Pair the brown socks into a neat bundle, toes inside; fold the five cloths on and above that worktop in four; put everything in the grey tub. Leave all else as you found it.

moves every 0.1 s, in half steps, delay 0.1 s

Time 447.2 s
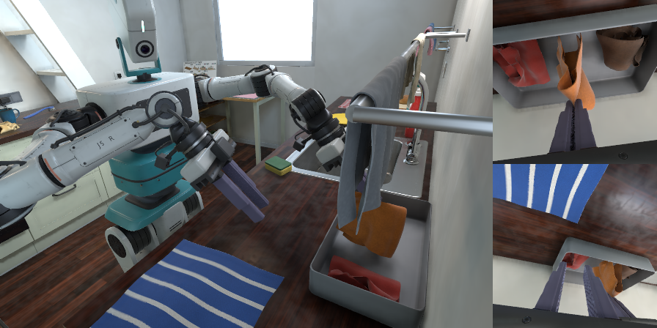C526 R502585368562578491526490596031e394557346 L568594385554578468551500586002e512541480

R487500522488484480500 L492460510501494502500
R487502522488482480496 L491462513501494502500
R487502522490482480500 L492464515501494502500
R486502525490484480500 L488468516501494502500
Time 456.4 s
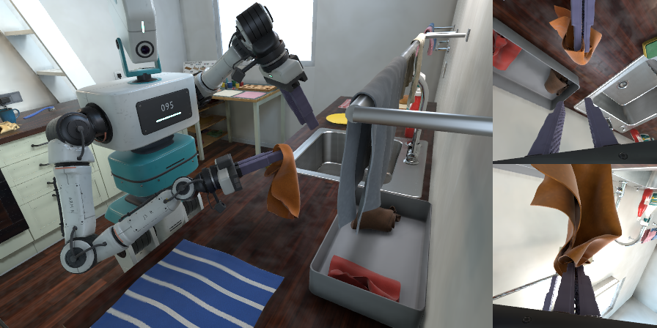C526 R519577421595476518482501598003e389624387 L536558420547587516468500595035e501513483

R500500500501500502500 L505500509501504502500e504490515
R499498498503500503500 L510500520499510502500e510480535
R498496499503500503500 L515500531499518504500e521480554
R498498499502500506500 L517498541500522506500
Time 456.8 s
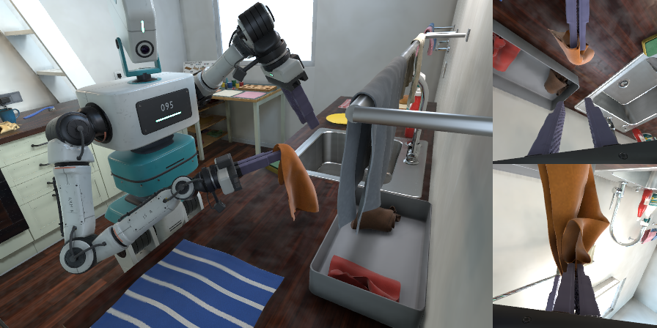C526 R519577421596477518482499598003e389624387 L537558422547587514472500596035e502511487

R498498499502500508500 L521500546500526506500
R497496497504498507500 L521500546500528506500
R497494497504498507500 L520500544498530509500
R496494495502500508500 L517500539500530508500
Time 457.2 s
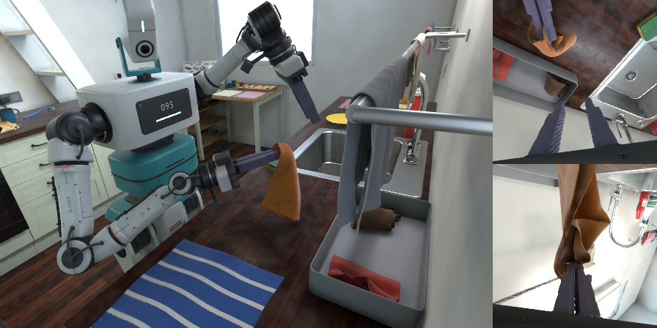C526 R518577421597481518481496598003e390622383 L541558432545589504491500600035e509509503

R496494495505500509500e506492486 L513502532500530506500
R496494495506500513500 L508502523498530507500
R496496495506500515500 L507502519498530507500
R494494493508502514500 L507502519497530505500
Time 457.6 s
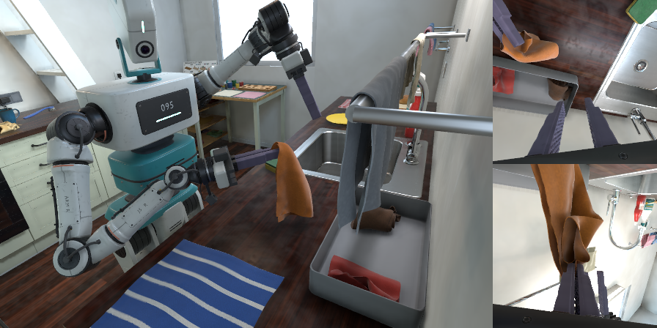C526 R517575419598488517482492598003e391619379 L544558439540591493515501599035e514512517

R494494493509502516500 L505504517497530505500
R494492493509502516500 L505504517497530505500
R492492492509502516500 L504504515495530504500
R492492492509502516500 L502506514495530504500
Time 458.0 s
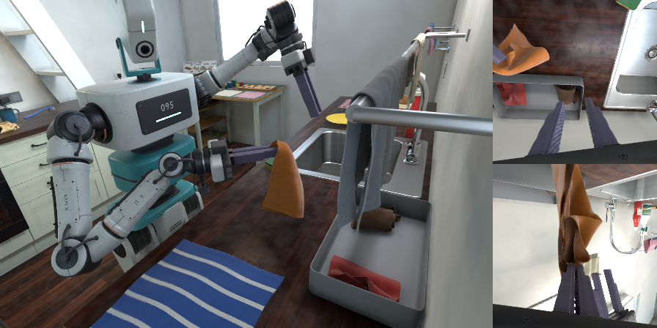C526 R516574418599499516484484597003e395615375 L545559443534592482537504593035e517516527

R492492494509502516500e523484487 L500508515497530505500
R494492493509502516500e526484489 L500508515497530505500
R494490493509502516500e527480486 L501508512497530505500
R492488492509502516500e527476486 L499508513497530505500
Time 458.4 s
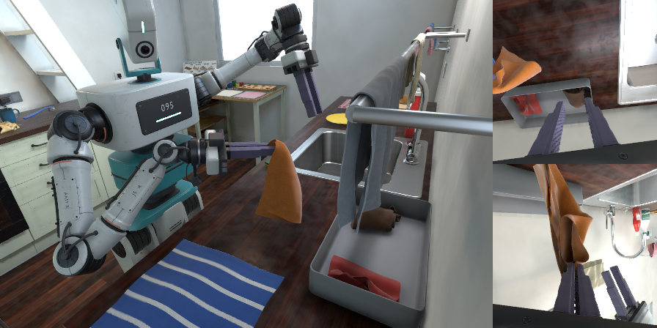C526 R514572416598510515488476596003e400611371 L545561446526592472558509581035e518522536

R492490492509502516500e527476486 L497508511497530503500
R492490492509502516500e527474486 L496510509495530504500
R492492494507502519500e529472486 L496510509495530505500
R494492493509502518500e530472490 L496510509497530505500
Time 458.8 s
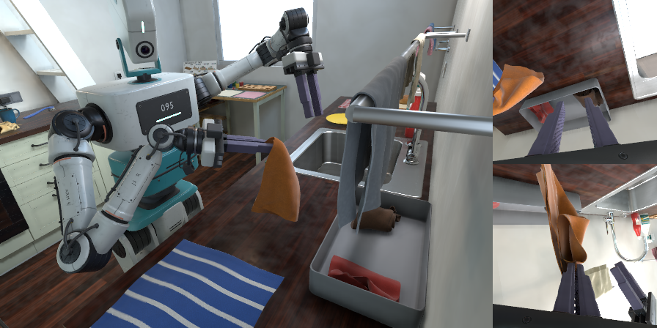C526 R512570415597522514493468595003e405606368 L545563449516592464575512565035e520527542

R494490493509502516500e526474491 L494510508497530505500
R492490494509502516500e526474491 L493510506497530505500
R494492493509502516500e527474493 L493508504497530503500
R496492495509502516500 L492508502495528504500
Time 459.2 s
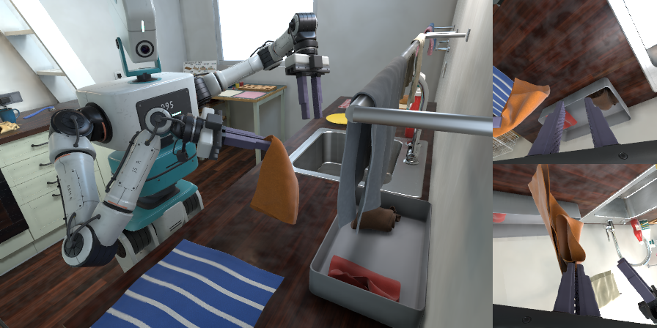C526 R510568413593533515499462592003e412600366 L544565450503591460587517546035e520530544

R496492493511508516500 L492510502492524500500
R496492493514516515500 L494508500489518497500
R497494497511512509500 L496504501491508498500
hold
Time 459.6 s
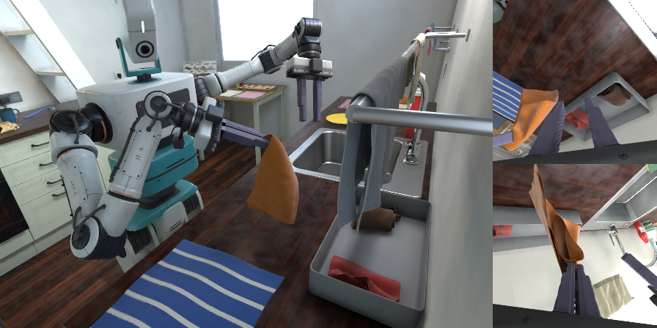C526 R510566412589543513510454588003e418594366 L542567451496589454594519528035e521534547

R499500498 L499500498500500500500
L499500498
hold
hold
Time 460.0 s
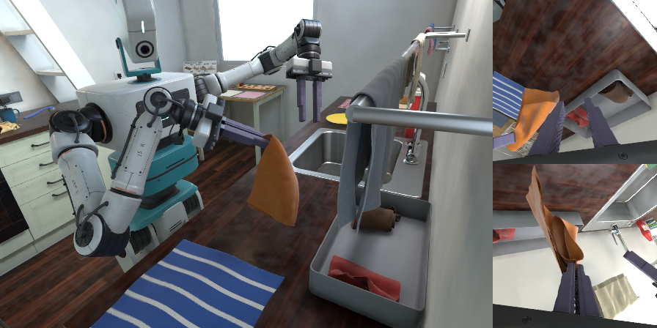C526 R509566411589544512512453588003e419593366 L542567450495588453594519527035e521535548

hold
hold
R499496496508510506500 L498504499493506498500
R496492493516518512500 L496508499486512495500
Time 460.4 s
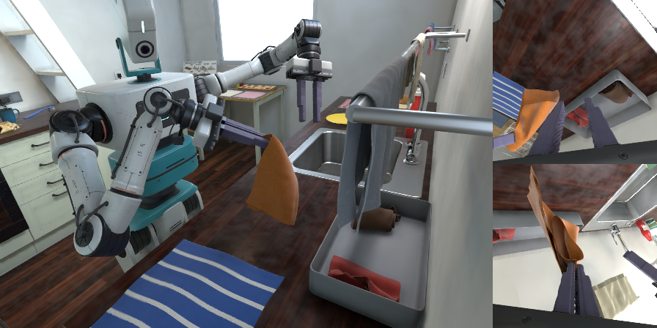C526 R509566412589544512512453588003e419593366 L542567451495588453594519527035e521535548

R496492493517520516500 L494510500484514494500
R496492493517522516500 L494510500484514494500
R493492491517522516500e532466504 L493510498486514494500
R494494493517520516500e521458492 L491510498486512494500
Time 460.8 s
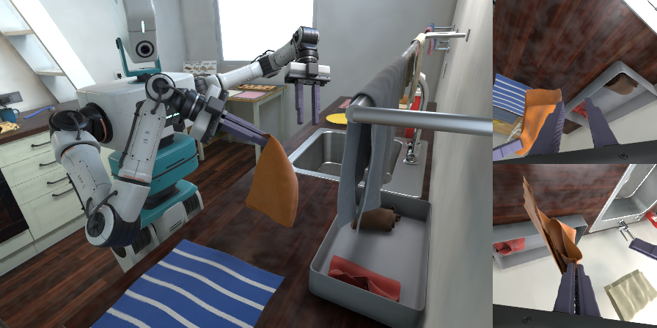C526 R508564410585552505529445578003e427588368 L541569450494583444597517516035e520540554

R496492493519520516500e515452488 L491510498484512494500
R496492493519522516500e516452491 L492512500484514494500
R495492495516520514500e512452490 L492512500484514496500
R495494495516520514500e508452490 L492512500484514496500
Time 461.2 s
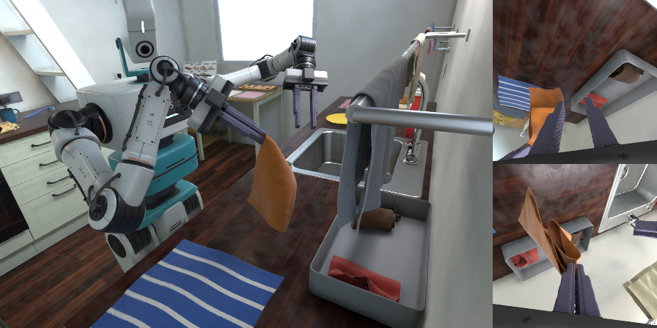C526 R507562408578562500548440564003e431578366 L539571450492576436599513504035e518544560

R494494493519520516500e506454492 L492512500486514494500
R495494495519520516500e507456494 L492512500486512494500
R495492497516520514500e508454498 L491512498484512494500
R495494497516520514500e506458498 L491510498484514496500
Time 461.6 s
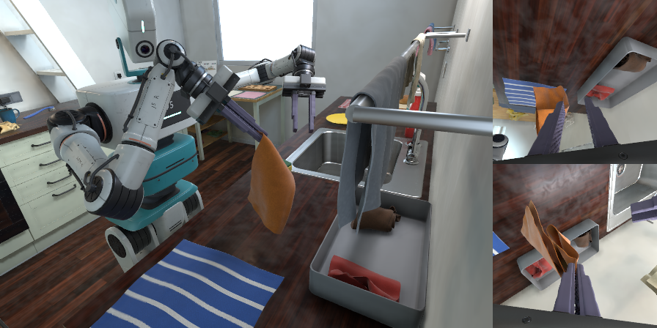C526 R506561407570571497564439547003e433568365 L537574450489569428599508492035e516549564

R495494497519520516500e501456496 L494510500484514496500
R495496497519522516500e501456498 L494512500484514494500
R496494499516522514500e501460498 L491510498484512496500
R496494501516522512500e500462500 L491510498485510498500
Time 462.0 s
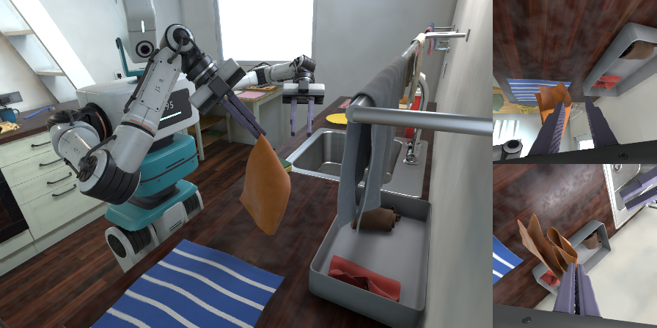C526 R505560407561579497577442527003e433558364 L535576450483560422598503481035e513552568

R498494501516524512500e498462499 L491510496482510503500
R499496498514524513500e498462501 L491510496481510505500
R499496498513524511500e496460501 L491508496481508507500
R498496499513526511500e497462503 L490508492481508507500
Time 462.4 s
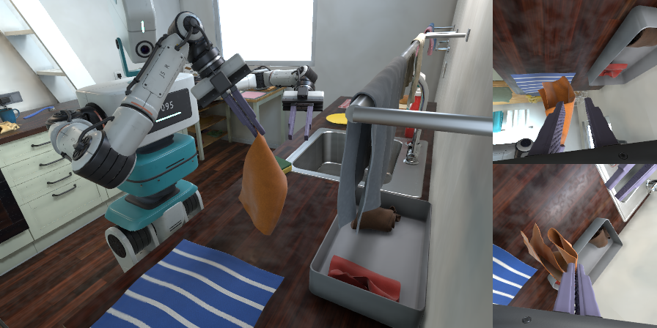C526 R505559407552585496585448506003e433549364 L533578449476549416596501473035e512555570

R498496499513526511500e500464506 L487508491481510507500
R500496500513526511500e500462508 L489508491481510507500
R502496499511526511500e498460509 L489508491483508507500
R500496500513524511500e498464509 L487508489483508507500
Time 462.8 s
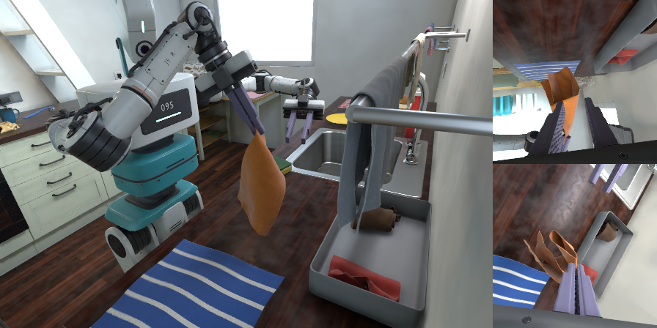C526 R504558406545589495588455487003e433541365 L531580448469537412594501467035e512559570

R500498500513524511500e498466509 L487508489481508507500
R502498499513526511500e499466511 L489508489481508507500
R502498501511524511500e497468511 L489508489483508505500
R501498502511520509500e496472509 L489508491485508504500
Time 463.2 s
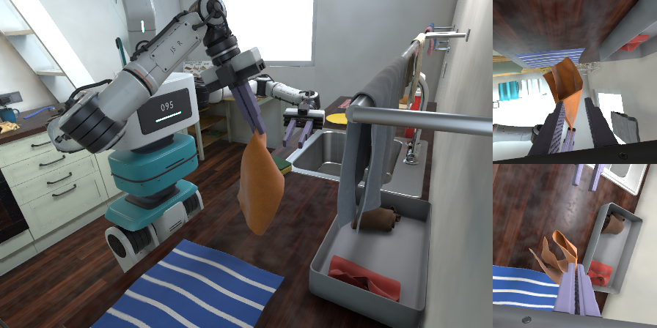C526 R505557406534594497587467463003e432533367 L528582445461521410592501461035e513563568

R501498502508516506500 L490506492487506506500
R501498502505512505500e497486505 L494504493491504505500
R500498500503506503500
R500498500502502501500 L498500501
